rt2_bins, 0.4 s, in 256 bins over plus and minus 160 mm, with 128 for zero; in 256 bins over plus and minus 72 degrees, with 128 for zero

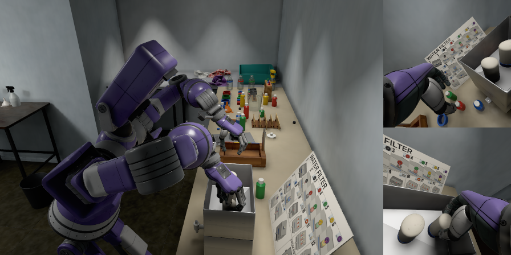R 441 -90 252, 0 0 -100, 84 -54 0, 38, tips 16 20 124, 24 73 126, 6 73 126, -10 43 56. L 438 200 273, 0 1 -100, -99 17 0, 45, tips 15 -16 124, 24 -77 125, 6 -77 126, -10 -40 66. Base. Camera 460 -735 818, -17 89 -43, 98 17 -4

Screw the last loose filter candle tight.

0 128 128 137 128 129 209 131 128 124 128 128 132 128 128 132 128 128 127 132 128 128 128 128 128 128 135 128 128 128 128 128 128 128 128 128 128 128 128 128 128 128
